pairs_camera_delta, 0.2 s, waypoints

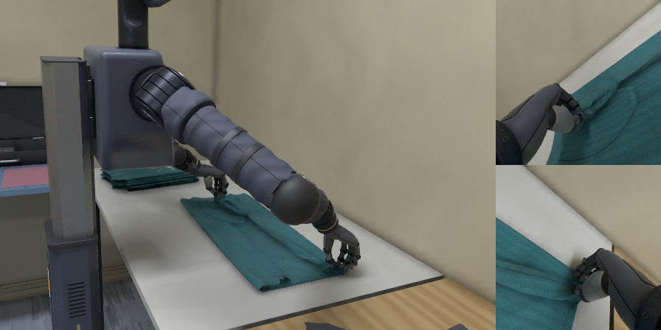R 240 269 1251, -6 96 27, 90 -7 44, 10, tips 15 34 124, 21 59 125, 4 59 126, -13 60 122, -28 62 109. L -99 108 1607, 21 90 38, -87 35 -34, 0, tips 16 -45 121, 16 -61 126, 3 -55 124, -13 -52 122, -28 -53 109. Base. Camera 603, 5 -96 -27

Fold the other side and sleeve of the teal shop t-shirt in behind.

R: position x=-1 y=+1 z=+0 rotation rx=-0.1 ry=+0.2 rz=-0.8 grip=-1 thumb thumb_x=+0 thumb_y=+0 thumb_z=+0 index index_x=+0 index_y=+0 index_z=+0 middle middle_x=+0 middle_y=+0 middle_z=-1 ring ring_x=+0 ring_y=+0 ring_z=+0 little little_x=+1 little_y=+0 little_z=+0 | L: position x=-10 y=+7 z=-3 rotation rx=+1.2 ry=+0.7 rz=-2.3 thumb thumb_x=+4 thumb_y=-25 thumb_z=-14 index index_x=+4 index_y=+22 index_z=-9 middle middle_x=+1 middle_y=+8 middle_z=-4 ring ring_x=+0 ring_y=-1 ring_z=+0 little little_x=+0 little_y=-2 little_z=+0 | base forward=+0 left=+0 turn_left=+0.0
